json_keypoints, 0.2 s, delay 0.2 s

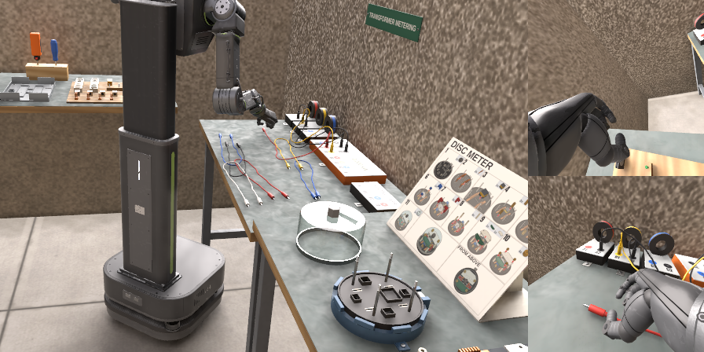R 387 -241 36, 42 32 -85, 61 -79 0, 12, tips 14 22 90, 15 57 91, 5 37 62, -8 34 56, -18 33 50. L 394 347 350, 0 0 -100, -99 17 0, 11, tips 15 -23 91, 14 -56 92, 5 -37 63, -9 -34 56, -18 -33 50. Base. Camera -1530 -1152 731, 83 39 -40, 46 -89 8
{"right": {"points": [336.9, -279.9, 138.0, 377.4, -228.6, 36.1, 396.7, -253.8, 36.1], "thumb": [14.3, 22.5, 90.4], "index": [14.6, 56.8, 91.4], "middle": [5.2, 36.9, 62.0], "ring": [-8.2, 34.2, 55.5], "little": [-18.1, 32.7, 50.2]}, "left": {"points": [393.3, 347.5, 469.7, 378.2, 349.9, 349.7, 408.8, 344.6, 349.7], "thumb": [14.7, -23.0, 90.7], "index": [14.3, -56.5, 91.7], "middle": [5.4, -36.9, 62.5], "ring": [-8.5, -34.0, 55.5], "little": [-18.3, -32.9, 50.0]}, "base": [0.0, 0.0, 0.000]}

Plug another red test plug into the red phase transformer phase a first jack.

{"right": {"points": [346.3, -271.1, 123.7, 386.9, -220.1, 21.7, 406.1, -245.4, 21.7], "thumb": [14.3, 22.3, 90.4], "index": [14.9, 56.0, 91.8], "middle": [5.2, 36.9, 61.3], "ring": [-8.2, 34.2, 55.7], "little": [-18.1, 32.8, 50.1]}, "left": {"points": [393.2, 347.1, 469.8, 378.1, 349.7, 349.8, 408.6, 344.4, 349.9], "index": [14.5, -56.1, 91.3], "middle": [5.4, -36.4, 61.9], "ring": [-8.6, -34.2, 54.8], "little": [-18.2, -32.9, 50.1]}, "base": [0.0, -0.1, 0.000]}
